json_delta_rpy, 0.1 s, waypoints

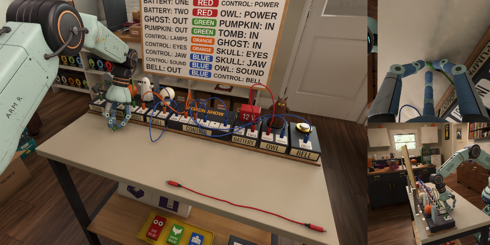R 492 130 27, -40 8 -91, 89 -18 -41, 20, tips 0 -18 147, 16 9 147, -15 9 147. Base. Camera -40 -362 491, 77 30 -56, 36 -93 0

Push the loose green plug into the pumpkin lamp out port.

{"arm": {"position": {"x": 0.0, "y": 0.0, "z": -6.0}, "rotation": {"roll": 0.0, "pitch": -0.1, "yaw": 1.0}, "thumb": {"thumb_x": 0.0, "thumb_y": -0.3, "thumb_z": -0.7}, "index": {"index_x": 0.9, "index_y": 0.7, "index_z": -0.1}, "middle": {"middle_x": -0.5, "middle_y": 0.4, "middle_z": -0.5}}}
